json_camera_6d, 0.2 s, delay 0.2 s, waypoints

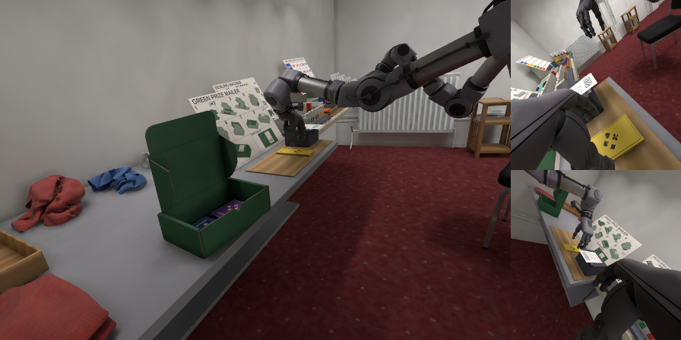R 477 -297 1260, -7 94 34, -99 -2 -14, 72, tips 15 3 124, 24 90 125, 5 91 125, -11 40 66, -27 38 60. L 161 -117 1119, 12 92 37, -50 38 -78, 72, tips 15 -4 125, 25 -91 126, 5 -91 125, -11 -40 66, -27 -37 59. Base. Camera 1150, -11 -93 -36
{"right": {"position": [0.477, -0.297, 1.260], "rotation": [0.121, 0.344, -0.931, -0.990, -0.025, -0.137], "gripper": 0.072, "thumb": [0.015, 0.003, 0.124], "index": [0.024, 0.090, 0.125], "middle": [0.005, 0.091, 0.125], "ring": [-0.011, 0.040, 0.066], "little": [-0.027, 0.038, 0.060]}, "left": {"position": [0.161, -0.117, 1.119], "rotation": [0.855, 0.096, -0.510, -0.505, 0.379, -0.775], "gripper": 0.072, "thumb": [0.015, -0.004, 0.125], "index": [0.025, -0.091, 0.126], "middle": [0.005, -0.091, 0.125], "ring": [-0.011, -0.040, 0.066], "little": [-0.027, -0.037, 0.059]}, "base": [0.000, 0.000, 0.000]}

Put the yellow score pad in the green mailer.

{"right": {"position": [0.476, -0.297, 1.259], "rotation": [0.124, 0.350, -0.928, -0.990, -0.015, -0.138], "gripper": 0.072, "thumb": [0.015, 0.003, 0.124], "index": [0.024, 0.090, 0.125], "middle": [0.005, 0.090, 0.125], "ring": [-0.011, 0.040, 0.065], "little": [-0.027, 0.038, 0.058]}, "left": {"position": [0.148, -0.094, 1.133], "rotation": [0.855, 0.093, -0.510, -0.504, 0.381, -0.775], "gripper": 0.075, "thumb": [0.015, -0.002, 0.124], "index": [0.025, -0.091, 0.126], "middle": [0.005, -0.091, 0.125], "ring": [-0.011, -0.040, 0.066], "little": [-0.027, -0.038, 0.060]}, "base": [0.000, 0.000, 0.000]}
